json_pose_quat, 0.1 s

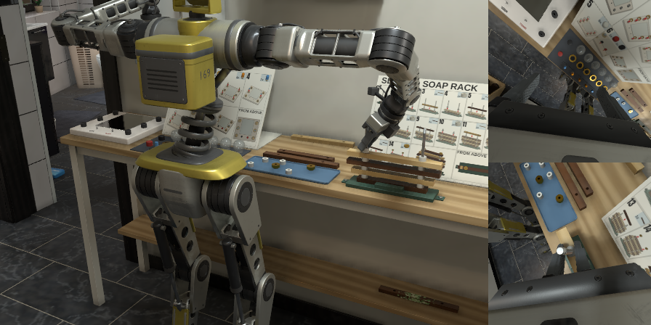R 288 -381 125, 15 54 -83, 96 -26 0, 19. L 320 380 315, 0 0 -100, 48 -88 0, 110. Base. Camera -1189 -851 670, 80 47 -36, 50 -87 -4
{"right": {"position": [0.288, -0.381, 0.125], "rotation": [0.176, -0.760, -0.580, -0.233], "gripper": 0.019}, "left": {"position": [0.320, 0.380, 0.315], "rotation": [0.000, -0.969, -0.247, 0.002], "gripper": 0.110}, "base": [0.000, 0.000, 0.000]}

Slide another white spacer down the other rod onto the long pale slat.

{"right": {"gripper": 0.034}}
